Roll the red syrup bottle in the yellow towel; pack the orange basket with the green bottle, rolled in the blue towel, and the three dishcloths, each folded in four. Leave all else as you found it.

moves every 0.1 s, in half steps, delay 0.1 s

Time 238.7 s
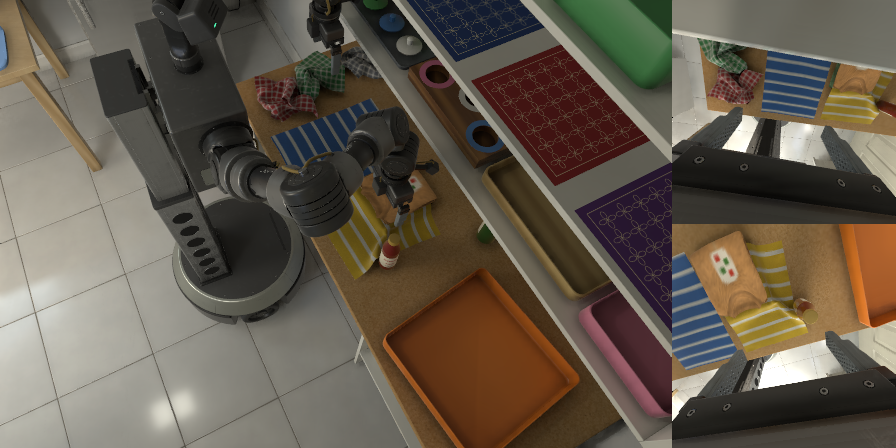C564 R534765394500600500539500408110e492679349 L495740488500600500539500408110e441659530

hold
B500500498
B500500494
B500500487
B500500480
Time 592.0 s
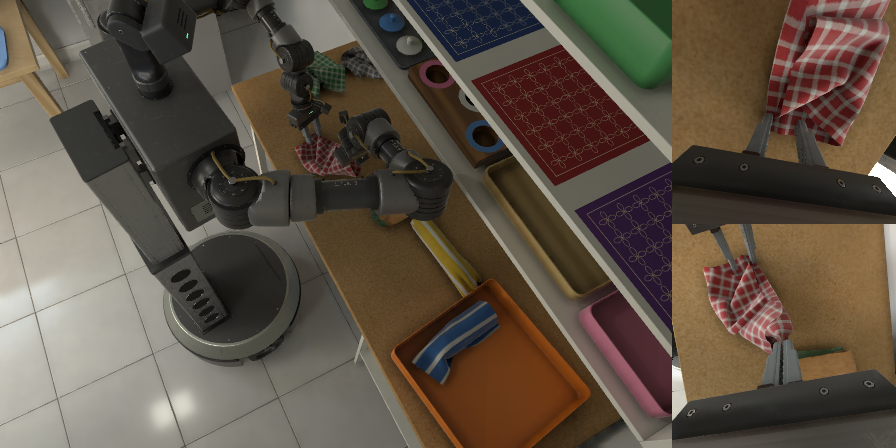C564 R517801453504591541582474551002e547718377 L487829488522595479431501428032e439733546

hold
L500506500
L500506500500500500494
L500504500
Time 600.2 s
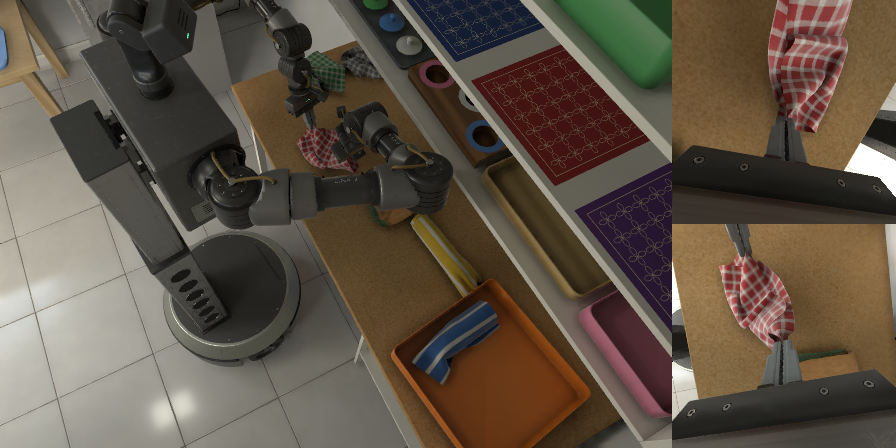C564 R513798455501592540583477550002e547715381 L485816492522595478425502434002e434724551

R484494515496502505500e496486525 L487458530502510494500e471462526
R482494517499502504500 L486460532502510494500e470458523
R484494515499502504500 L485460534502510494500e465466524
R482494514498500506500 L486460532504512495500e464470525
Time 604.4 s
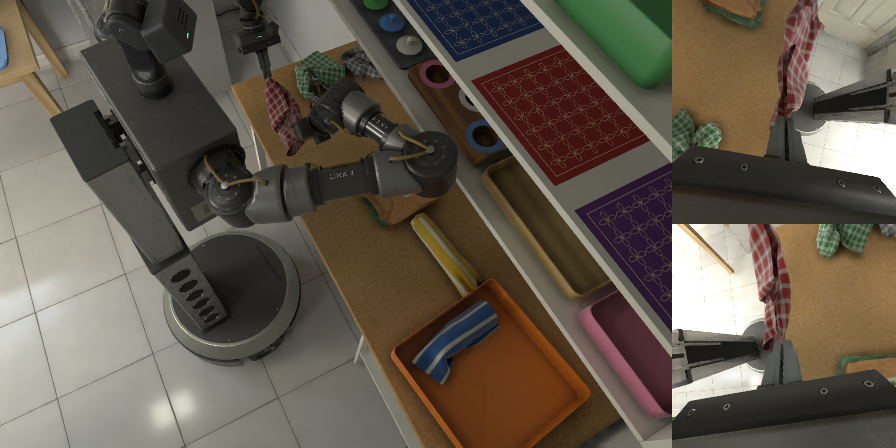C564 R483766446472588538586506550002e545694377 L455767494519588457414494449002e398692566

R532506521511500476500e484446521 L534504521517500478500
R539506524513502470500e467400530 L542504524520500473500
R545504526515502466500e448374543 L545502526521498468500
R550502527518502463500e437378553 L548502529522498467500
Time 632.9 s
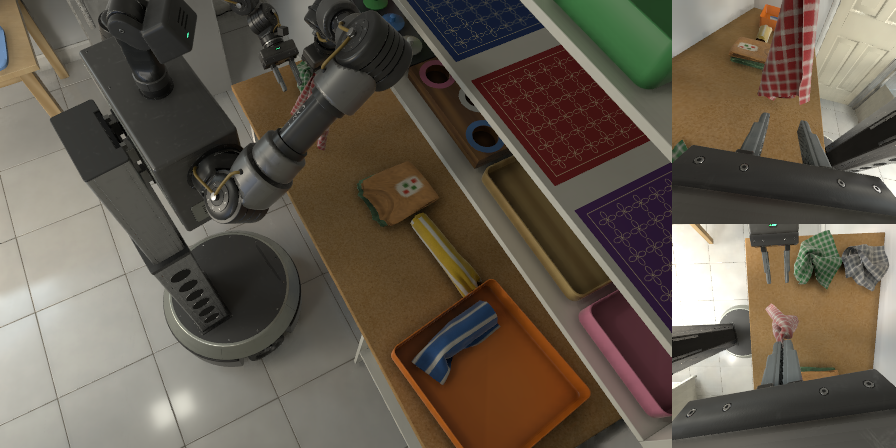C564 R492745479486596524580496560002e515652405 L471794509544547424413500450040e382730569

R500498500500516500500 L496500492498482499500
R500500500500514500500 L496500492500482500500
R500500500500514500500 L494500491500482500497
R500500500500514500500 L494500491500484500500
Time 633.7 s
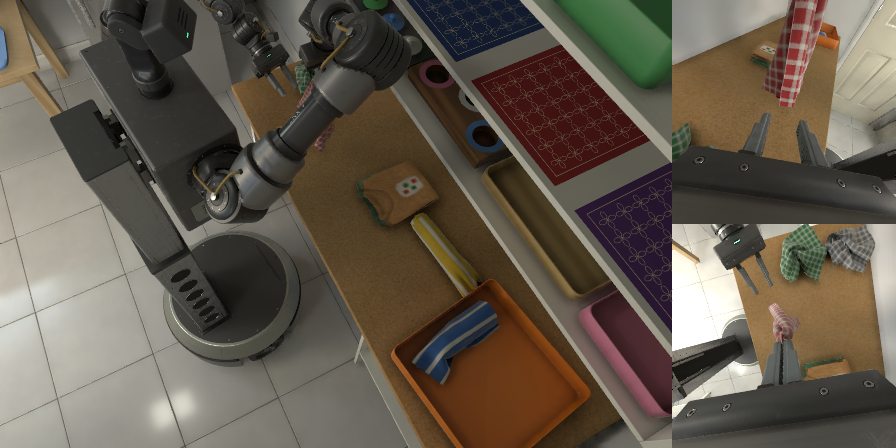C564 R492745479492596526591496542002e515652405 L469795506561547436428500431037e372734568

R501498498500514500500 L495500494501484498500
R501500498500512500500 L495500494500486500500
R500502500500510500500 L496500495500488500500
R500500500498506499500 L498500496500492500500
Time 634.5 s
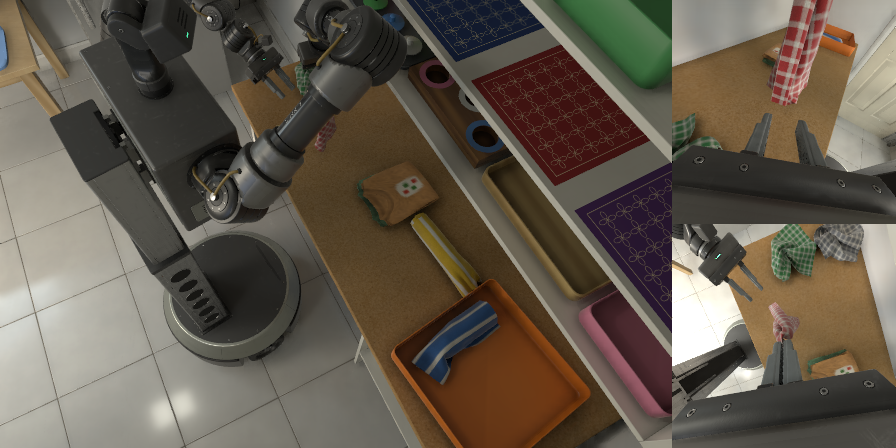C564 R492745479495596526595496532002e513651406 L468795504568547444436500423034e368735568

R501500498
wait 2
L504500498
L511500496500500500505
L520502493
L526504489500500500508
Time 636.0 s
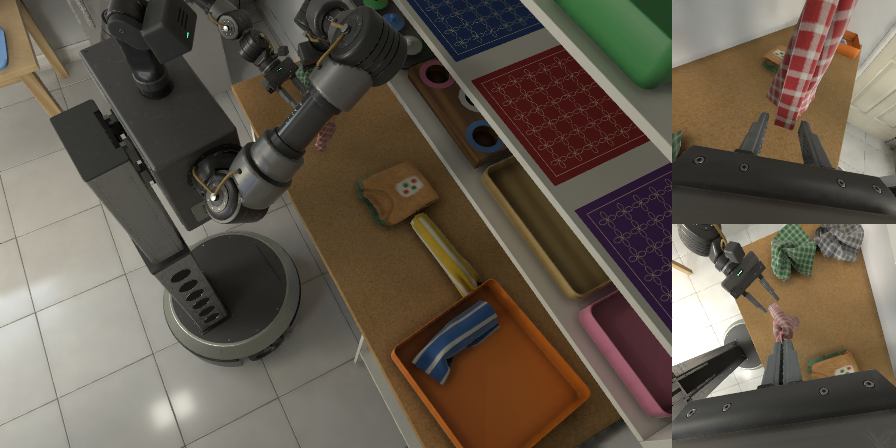C564 R492745479495596526595496532002e513651406 L480799497568547443436500423039e383741567

Le508502499
hold
hold
L498500499500500500461
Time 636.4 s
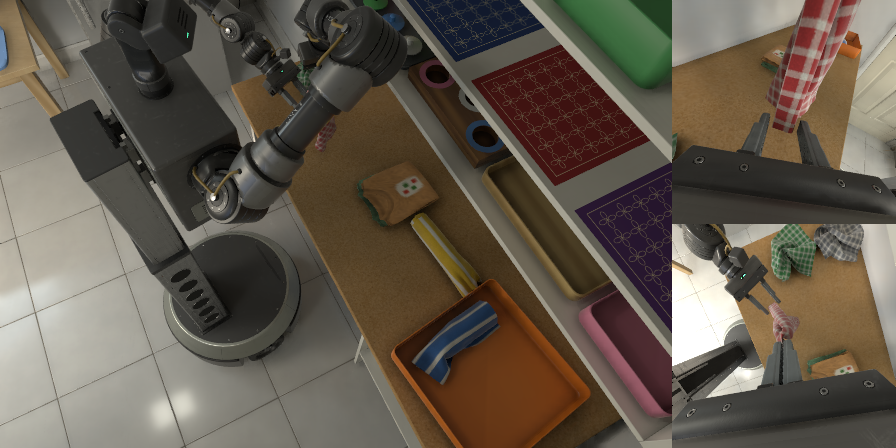C564 R492745479495596526595496532002e513651406 L480799496568547443436500423039e384741566

hold
hold
hold
hold
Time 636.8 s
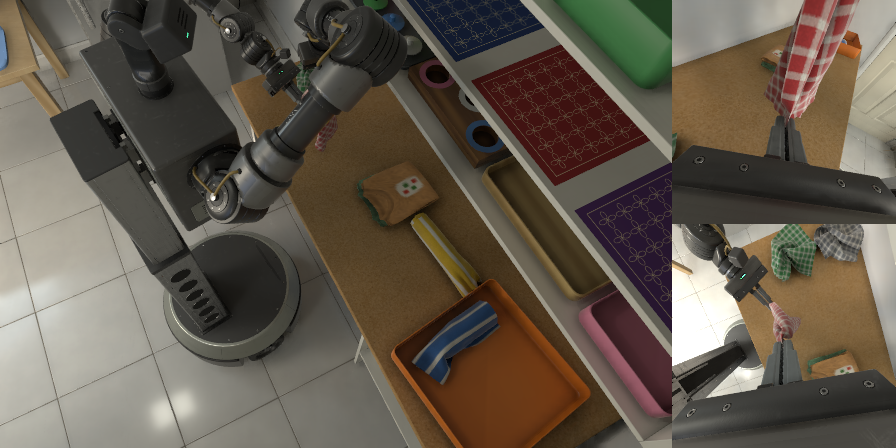C564 R492745479495596526595496532002e513651406 L480799496568547443436500423002e384741566

hold
hold
hold
hold
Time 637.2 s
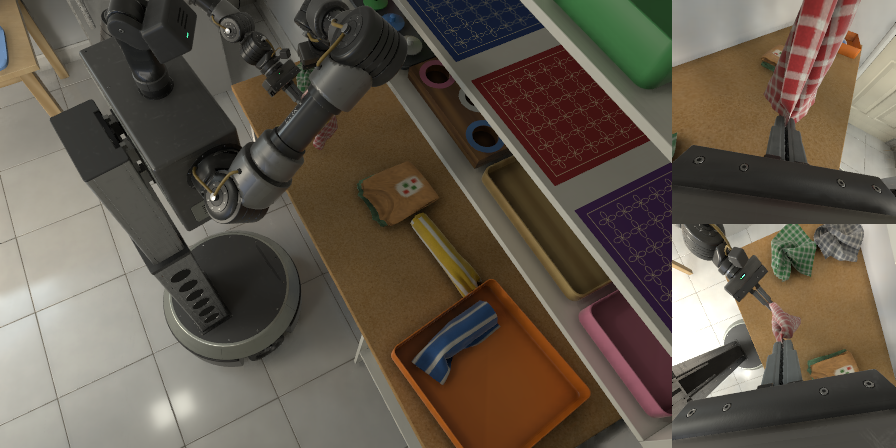C564 R492745479495596526595496532002e513651406 L480799496568547443436500423002e384741566

hold
hold
hold
hold
hold
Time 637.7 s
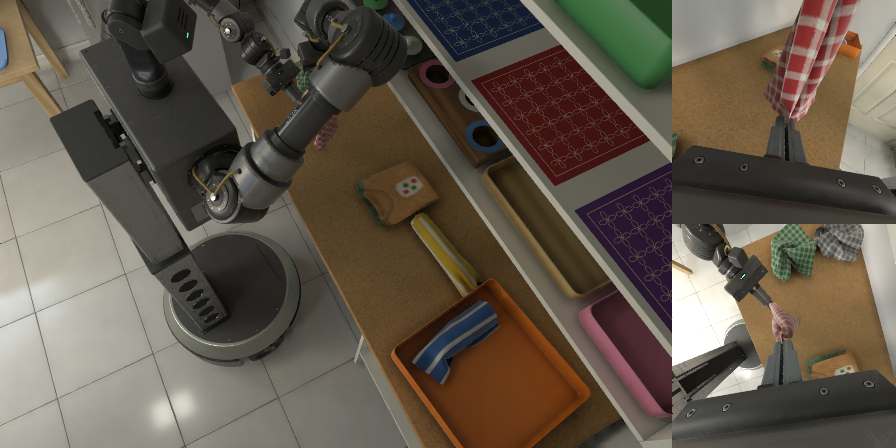C564 R492745479495596526595496532002e513651406 L480799496568547443436500423002e384741566

hold
R499500494502500501500 L498492503503500502500
R498502489502498501500 L494486505506502505500
R498504479502496501500 L490476510510506507500
R498506473502496501500 L484470511512508511500
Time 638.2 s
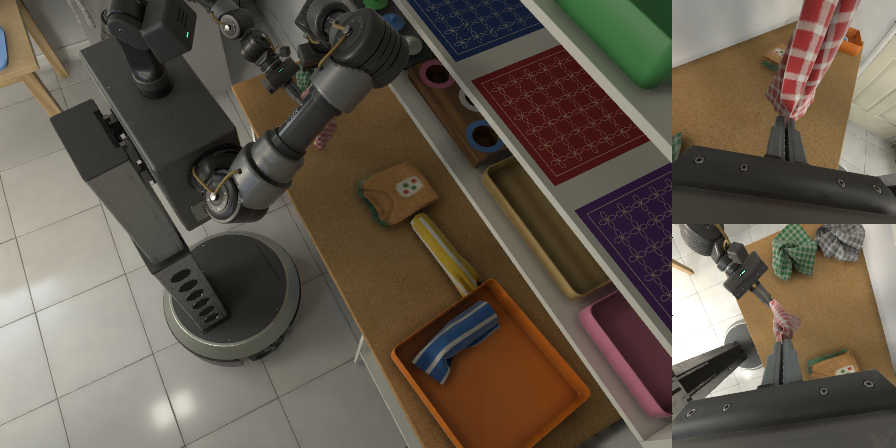C564 R492745478494596527594496533002e514651405 L479797497566550444435501424002e384740567

R498508469500494503500 L480464513514510515500
R497510468500494503500 L478460513515512516500
R496512465500494503500 L476460512515512516500
R494514465500492503500 L477460510517512518500
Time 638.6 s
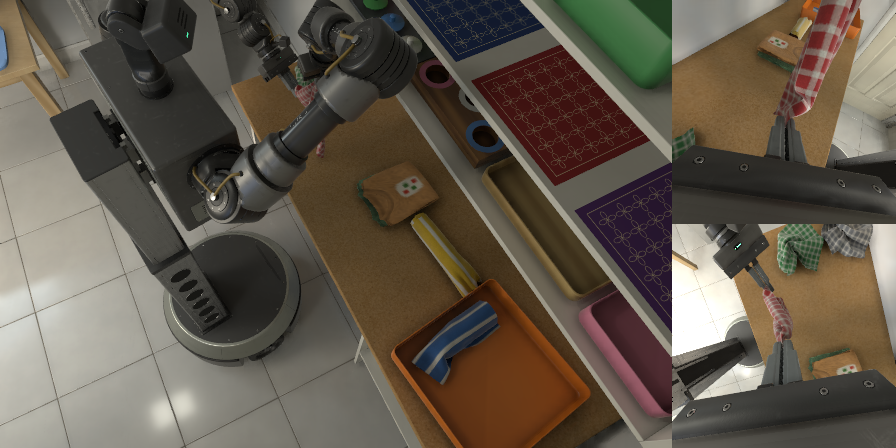C564 R491747471492596527593497537002e517652400 L475790500557561445430501429002e384730569

R494516465500492503500 L476462505517512518500
R494516465500492503500 L479462502517512518500
R495518466 L480464497518512516500
R494518465500494500500e508504483 L479464494518512516500e536436495
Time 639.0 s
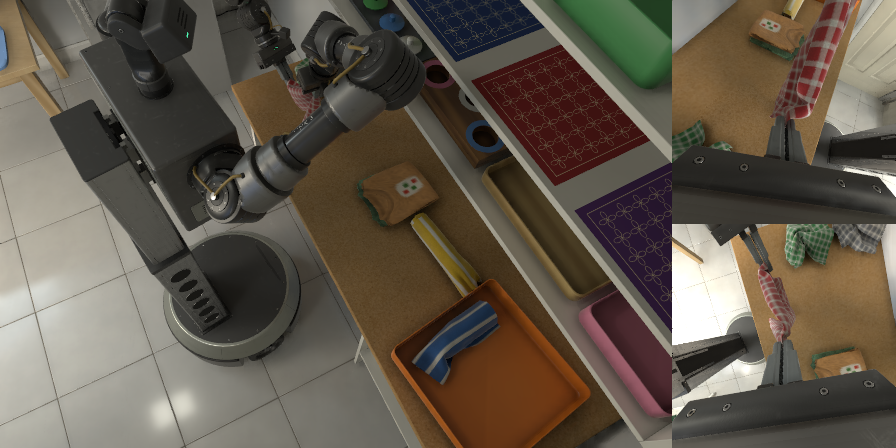C564 R490751464489596527591499542002e521654395 L470782501544574450424501435002e389716570

R494522465500494500500e509504484 L478464493519512514500
R492524467502494501500e512508487 L476464492519510514500
R491526468500496503500 L474466491521510516500
R491528466500496503500 L476468492521510516500
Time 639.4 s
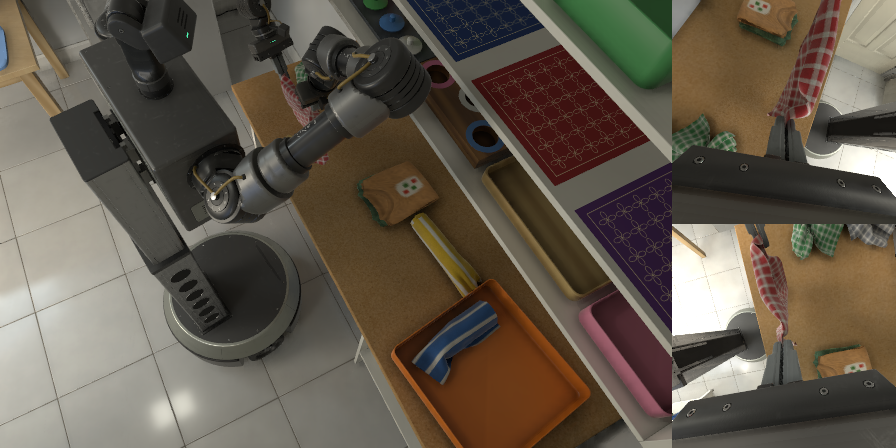C564 R488755457487595527589499545002e524655392 L465775500533584458420501440002e396703568

R491532466499494502500 L476468489519512514500
R492532467500494500500 L474470488519510514500
R492530471500496500500 L474472488518510513500
R490528473502496501500 L476476489516508512500
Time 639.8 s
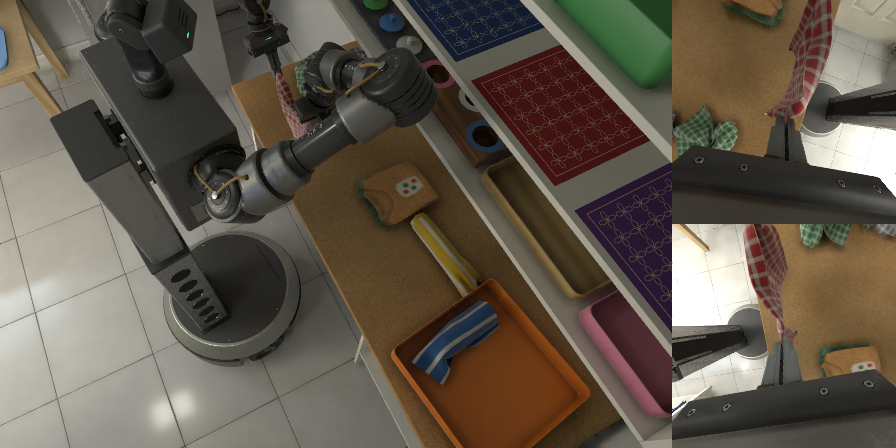C564 R487761451486595527588500548002e526658391 L461769498523591466416501446002e402695565

R493524480 L483482490513506510500
R495516486 L489488492510504507500
R498510493499498502500 L494492495
L496496499502502501500
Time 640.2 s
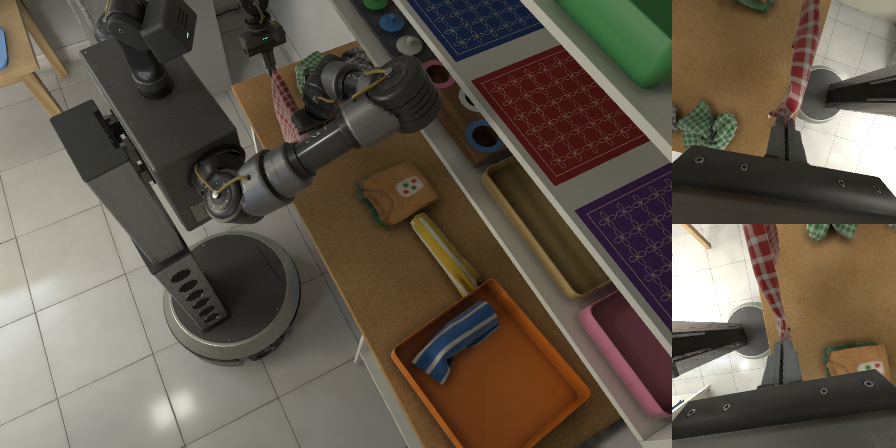C564 R486766447484595527587500550002e529662391 L458766496516595473414500449002e409686561

hold
hold
R498498499
L501500498
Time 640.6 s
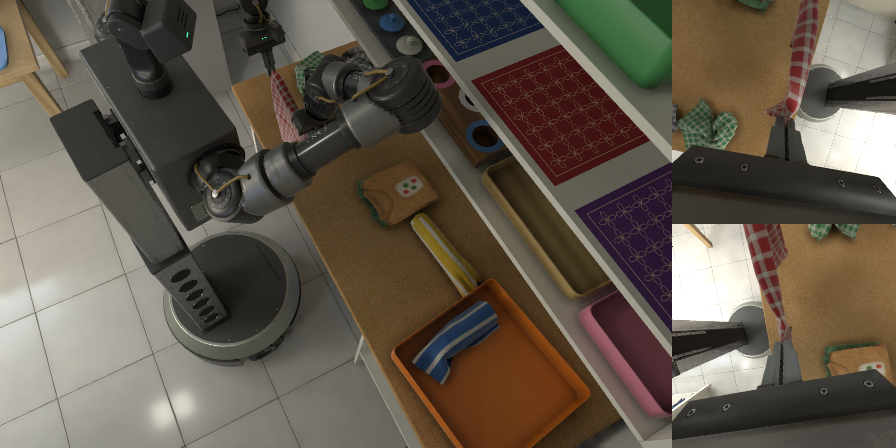C564 R486766448484595527586500550002e529663391 L457766496516595473414500449002e409686561

hold
hold
hold
hold
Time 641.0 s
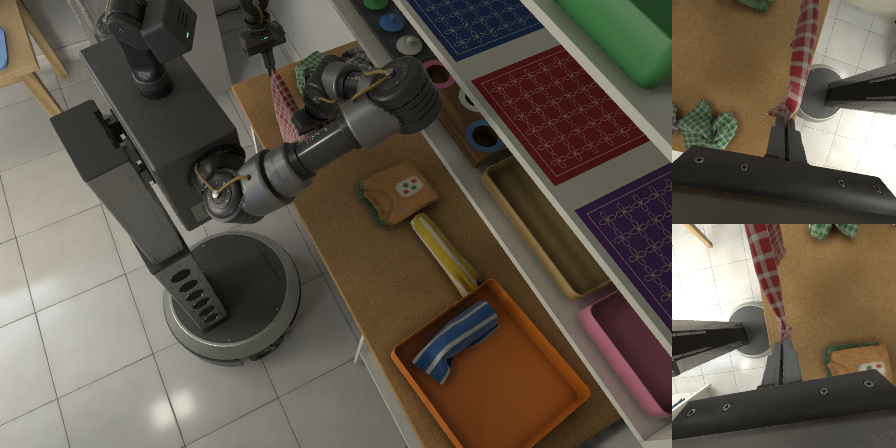C564 R486766447484595527586500550002e529662391 L458766496516595473414500449002e409686561

hold
hold
hold
hold
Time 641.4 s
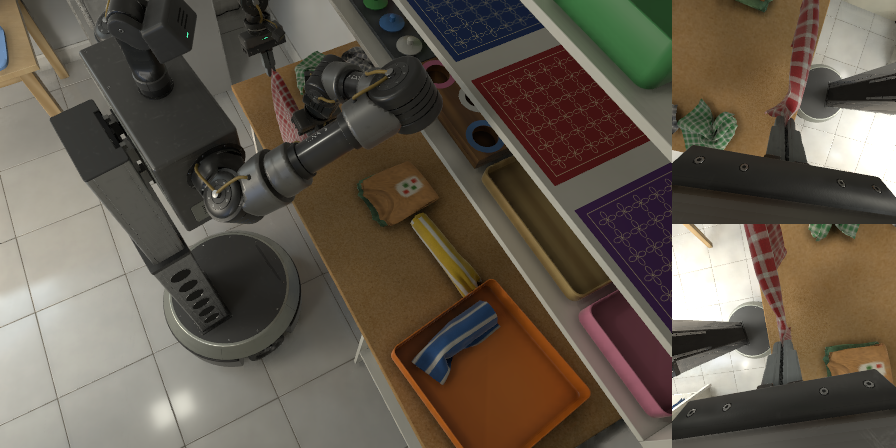C564 R486766447484595527586500550002e529662391 L458766496516595473414500449002e409686561

R500500500
hold
hold
hold
hold
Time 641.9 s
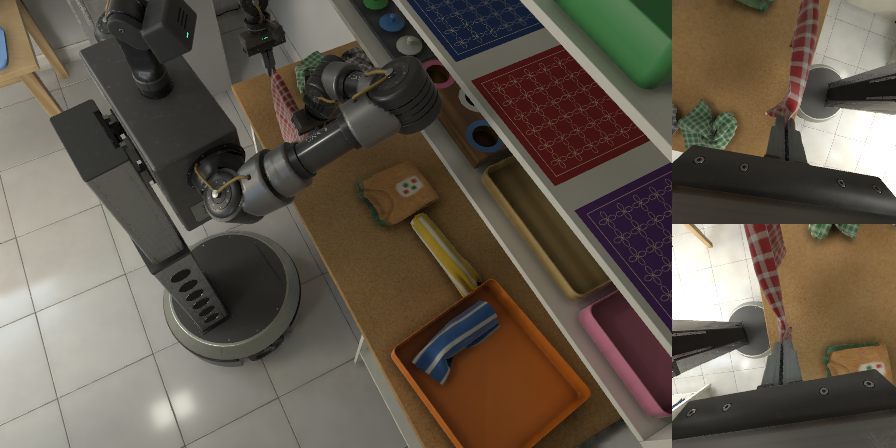C564 R486766447484595527586500550002e529662391 L458766496516595473414500449002e409686561

hold
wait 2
R500508500 L500508500
R502516501500500497500 L503518500502502501500
R506528502497500498500 L504528501503502502500
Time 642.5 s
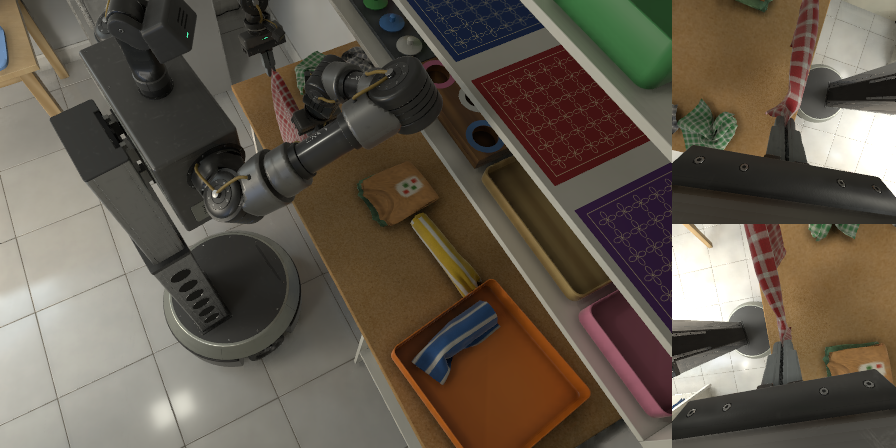C564 R486766447484595527586500550002e530663391 L458766496516595473414500449002e409686561

R508534503495500496500 L508534503504500501500
R511540506 L512540507504500501500
R514544508499500494500e506526529 L517544508504500498500
R522544511 L522544511504500498500
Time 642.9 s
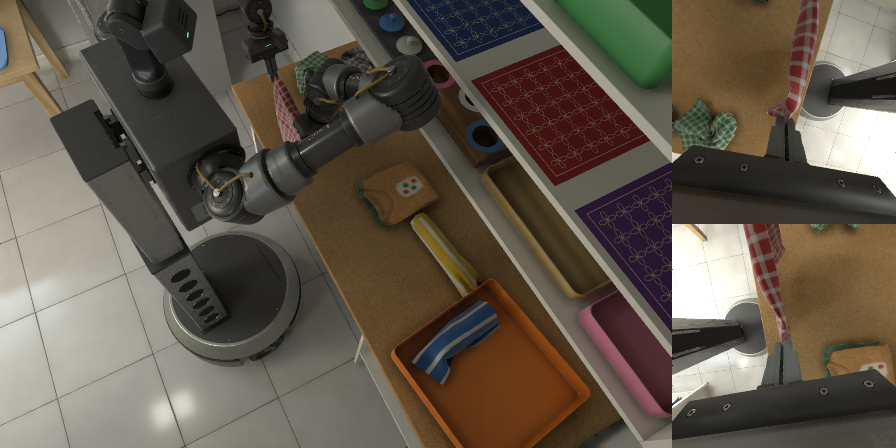C564 R487772448486596525586500550002e531667396 L459773497515596476414500450002e413690561

R525542514502500494500 L525542514504500495500
R530540517504500495500 L527540518504500495500e512526501
R531540518504500495500e521546506 L530540517504500495500e510526500
R532538517505500494500e524556501 L531538518503500492500e508528499
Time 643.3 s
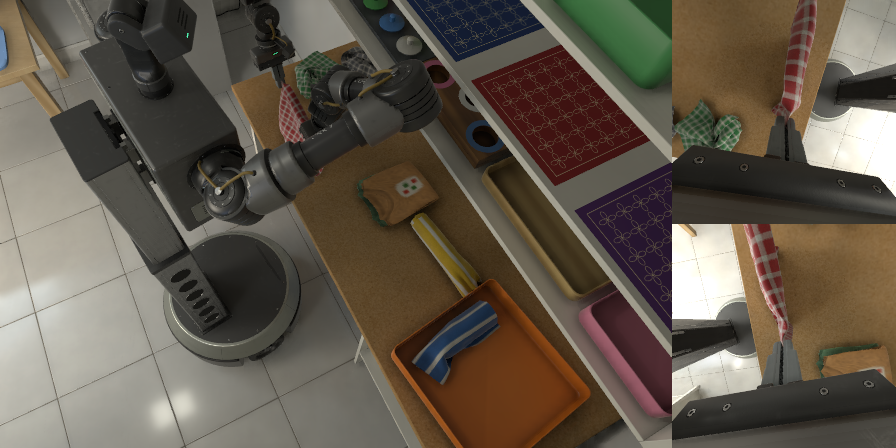C564 R493782452490596526586496550002e534677400 L465782500517596478414504450002e417698561

R531538516503500492500e520554503 L531540518503500492500
R530538517504500491500e514542508 L531538518504500491500
R530540517504500491500 L530540517506500492500
R531538518506500492500 L530538517506500492500
